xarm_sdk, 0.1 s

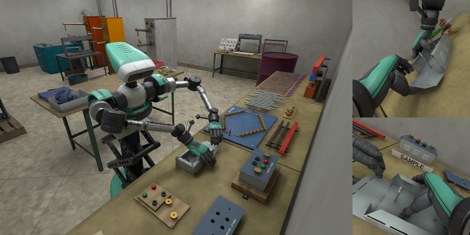R 588 58 21, 12 30 -95, 99 6 14, 96, tips 15 -14 122, 21 106 124, 4 106 125, -13 107 122, -28 103 103. L 562 174 46, 37 -48 -79, -47 64 -61, 46, tips 10 -11 125, 21 -71 125, 4 -72 125, -12 -72 122, -28 -74 109. Base. Camera 1019 -652 721, -59 65 -48, 75 66 -1
right.set_servo_cartesian([588.4, 58.1, 21.2, 171.3, -16.5, 95.9])
right.set_gripper_position(850)
right.move_thumb(14.9, -14.0, 122.4)
right.move_index(21.2, 106.1, 124.1)
right.move_middle(3.8, 106.1, 125.3)
right.move_ring(-12.6, 107.2, 122.0)
right.move_little(-28.0, 103.2, 102.9)
left.set_servo_cartesian([562.0, 173.5, 45.8, -142.4, 0.6, -143.2])
left.set_gripper_position(404)
left.move_thumb(9.8, -10.5, 124.5)
left.move_index(20.8, -70.8, 125.1)
left.move_middle(4.3, -71.6, 125.1)
left.move_ring(-12.3, -71.9, 121.8)
left.move_little(-27.9, -74.4, 109.3)
base.move(0.0, 0.0, 0.0)

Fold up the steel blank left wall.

right.set_servo_cartesian([591.4, 56.3, 6.5, 168.8, -16.0, 96.3])
right.set_gripper_position(798)
right.move_thumb(11.6, 5.7, 126.7)
right.move_index(21.2, 106.3, 124.2)
right.move_middle(3.8, 106.3, 125.3)
right.move_little(-28.3, 104.6, 102.5)
left.set_servo_cartesian([563.6, 160.1, 58.2, -143.0, 0.1, -142.7])
left.set_gripper_position(251)
left.move_thumb(18.1, -28.3, 123.6)
left.move_index(20.8, -71.0, 125.1)
left.move_middle(4.3, -71.7, 125.2)
left.move_little(-27.9, -74.3, 109.3)
base.move(0.0, -0.1, 0.0)
